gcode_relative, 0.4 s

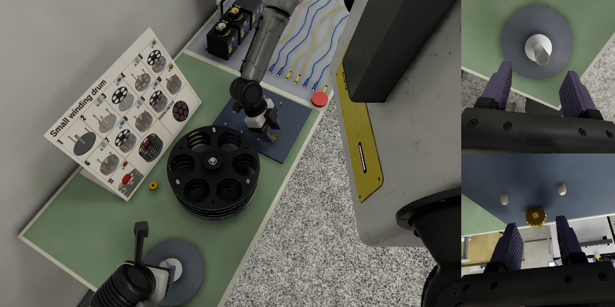R 128 -286 50, -50 27 -83, -47 -88 0, 44. L 416 147 164, -5 -31 -95, -99 17 0, 62. Base. Camera 243 225 880, 1 -46 -89, -100 -1 -1

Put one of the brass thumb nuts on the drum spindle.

T1 G91 G1 X0.4 Y-0.2 Z-13.9
